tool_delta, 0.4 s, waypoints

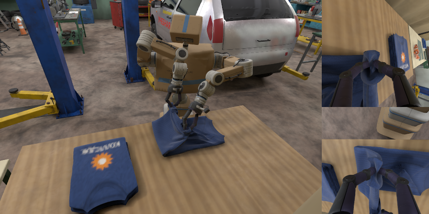R 82 633 885, -12 99 -9, 96 14 26, 1, tips 0 -6 143, 0 11 143. L 141 633 687, -47 67 -57, -72 -67 -20, 3, tips 0 2 144, 0 -17 144. Base. Camera 1574, 1 59 81, 100 -2 0

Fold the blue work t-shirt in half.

R500500500500500500499t500523486i500467480 L500500500500500500497t500476484i500534481 B483562500
